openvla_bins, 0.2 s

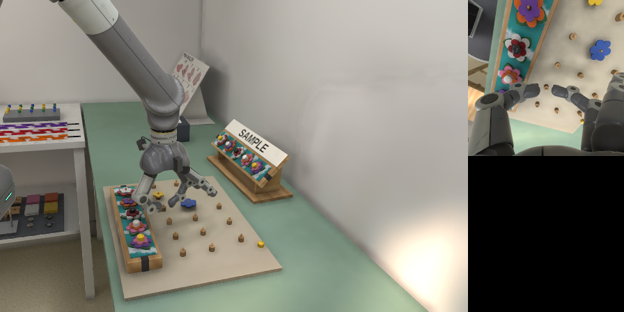R -168 125 1000, -5 92 40, 74 -24 63, 19, tips 0 -23 158, 30 123 159, 0 20 161, -30 125 157. Base. Camera 585, 7 -92 -38

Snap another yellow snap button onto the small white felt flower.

163 133 124 128 128 128 32 128 128 128 128 128 128 128 128 128 128 128 128 128 128 128
